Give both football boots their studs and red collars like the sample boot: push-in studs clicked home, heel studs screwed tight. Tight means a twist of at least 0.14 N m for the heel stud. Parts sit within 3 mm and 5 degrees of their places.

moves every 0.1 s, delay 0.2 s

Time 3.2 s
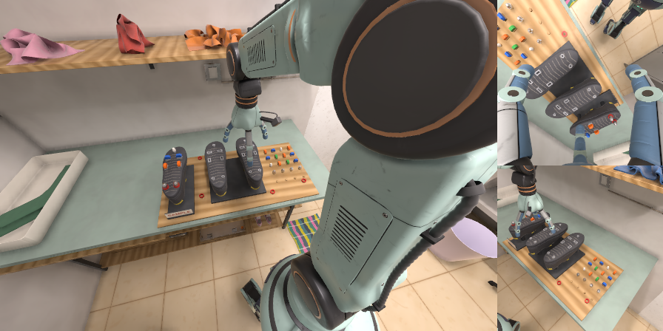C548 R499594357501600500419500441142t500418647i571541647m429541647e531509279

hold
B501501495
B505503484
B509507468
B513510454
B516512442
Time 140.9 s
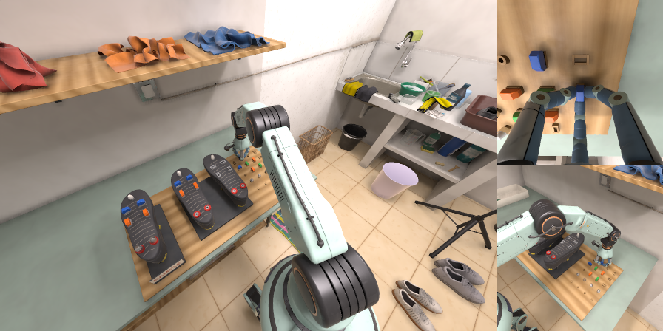C548 R492671420501600499489501599011t500487646i512507646m488507645e512567346

hold
R500498500
R500496500
R500492500
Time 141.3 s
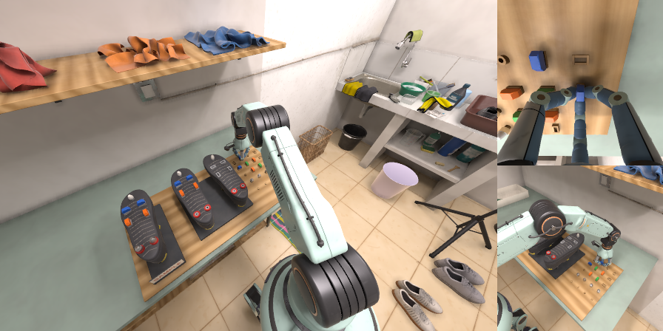C548 R492671420501600499489501599010t500487645i511507646m488507645e512567346

R500488500
R500481499
R499475498500500501500
R497465495
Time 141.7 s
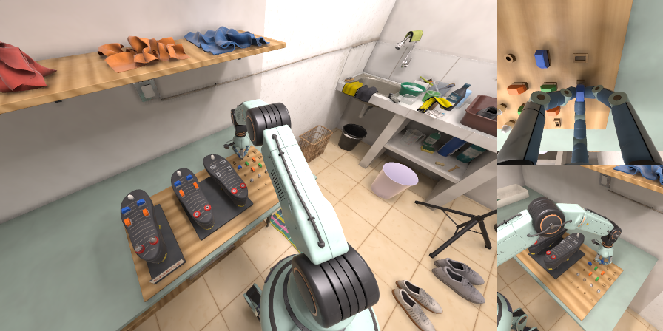C548 R492665419501600500489501599010t500487645i511507646m488507645e512564345

R495455492
R490449483499499500500
R484449474498499501500t500514492i481487487m517491489
R478456465t500516491i479486485m520490488
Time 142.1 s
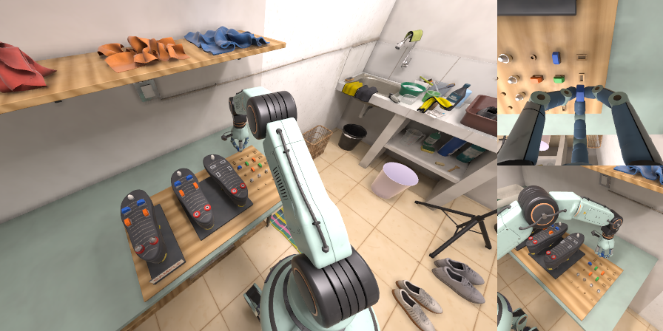C548 R489647415500600500488500599010t500487645i511507646m488506645e513551338

R474464457t500518489i477485482m522488485
R471474452499500501500
R469482449m521488486
R469490449498500501500t500517490
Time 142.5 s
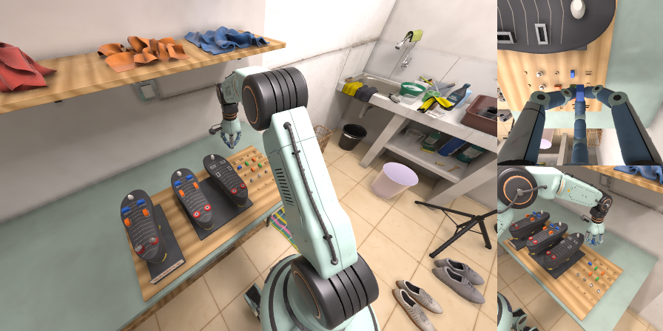C548 R478630398498600499488501599009t500488645i511507645m489506644e511535324

R471496452
R476503461
R483508472
R491510485t500515491i479486485m518490488
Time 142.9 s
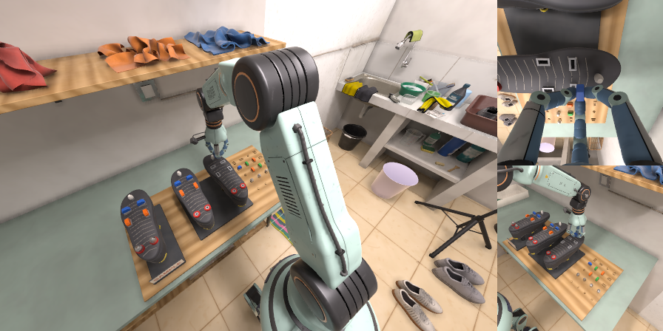C548 R465628378497600498488502599009t500488645i511506645m489506645e508527312

R497508495t500512494i484489489m514493492
R499504499499500501500
hold
hold
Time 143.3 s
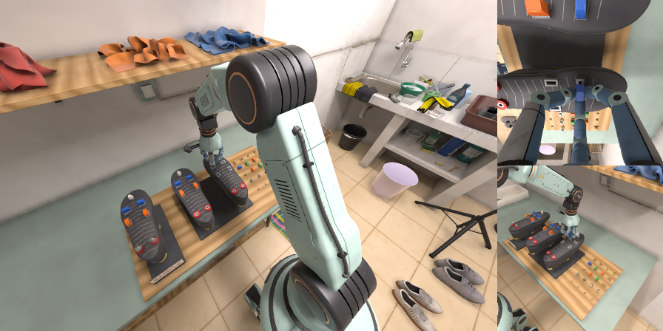C548 R463631373497600497488502599010t500487645i511506645m489506645e507527311

hold
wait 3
R500501500500501500500
R500503500500502500500
R500505500
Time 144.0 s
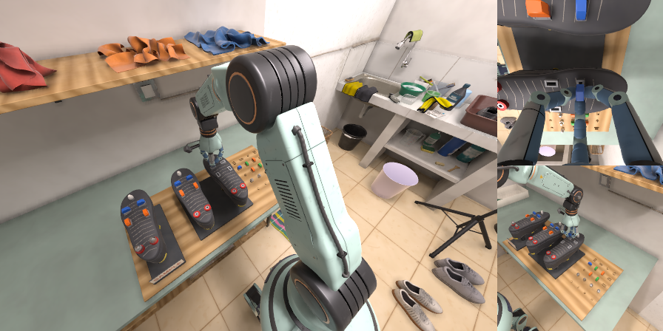C548 R463632373497600497489503599010t500487645i511506645m489506645e507527311

R500507500
R500508500
R500506500
R500503500
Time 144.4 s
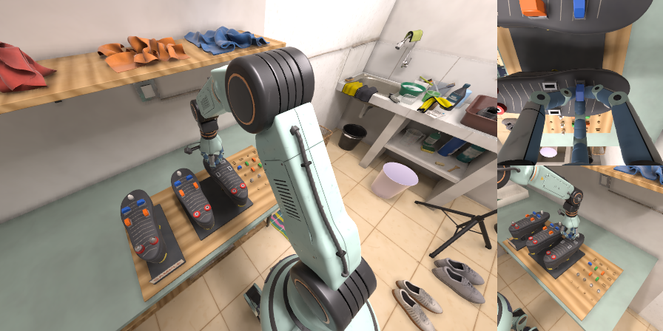C548 R463634373497600497490503599010t500487645i511506645m489506645e506528312

Ri484488489m513493492
R500500500
hold
Rt500510495i488491492m510494494
Rt500503499i496497498m503498499
R500499500t500499500i501500500m499501500
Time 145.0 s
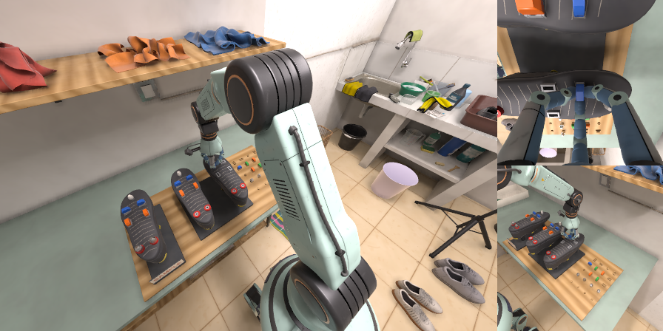C548 R463635373497600497490503599010t500487645i512506645m489506645e506528313

Rt500497500i502501500m497502500
R500499500t500495500i504502500m496502500
R500499500t500491500i507505500m492505501
R500497500i507504500m494504501
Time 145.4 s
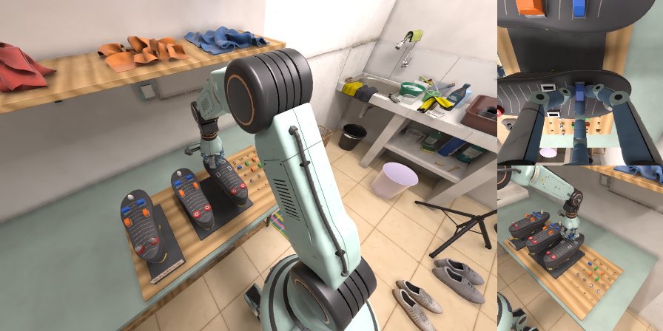C548 R463635373497600497490503599015t500484646i514507646m487508645e506528312

R499494499
R497491498501500499500i502501501m498501501
R492489494502500498500
R487489490502500497500t500500501
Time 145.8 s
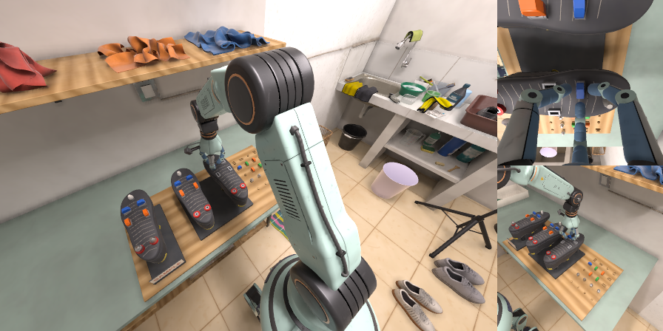C548 R462633373497600497490502599031t500476646i521511646m481511646e506527311

R487494490502501498500
R489500492
R494505495500500500500
R498509499
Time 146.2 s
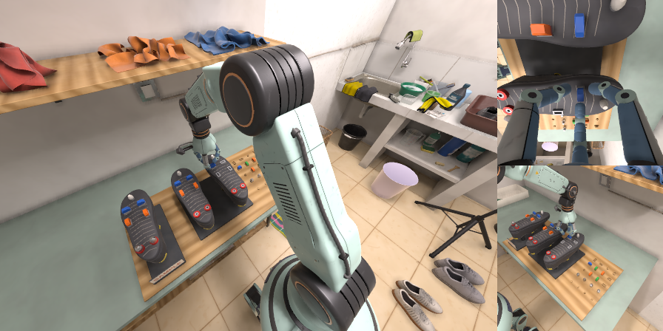C548 R458629370500600500491500600032t500476647i521512647m480512647e505526308

R500510500
R500512500m498502501
hold
R499509499499500500500m496503504
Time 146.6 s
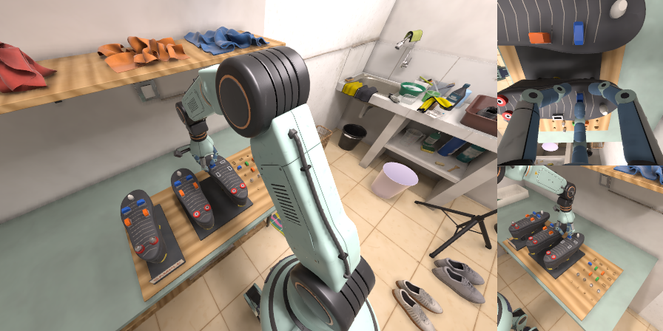C548 R456631369500600501490499600030t500476647i521512647m482510644e503527309

R499502499m496503505
R499497499m496503506
R499497500
R500499500m496502503
